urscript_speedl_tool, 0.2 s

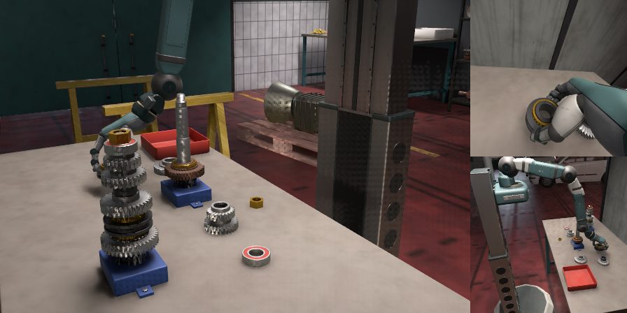R -299 360 1029, -7 91 -41, -98 0 19, 68, tips 15 5 125, 21 88 126, 3 88 126. Base. Camera 1201, 0 31 95, 100 2 0

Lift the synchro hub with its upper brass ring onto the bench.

speedl(in_tool([-0.047, 0.002, 0.105, 0.00, 0.00, 0.00]), a=5)
rq_move(114)
set_thumb([0.000, 0.000, 0.000])
set_index([0.000, 0.000, 0.000])
set_middle([0.000, 0.000, 0.000])
set_base([0.000, 0.000, 0.00])
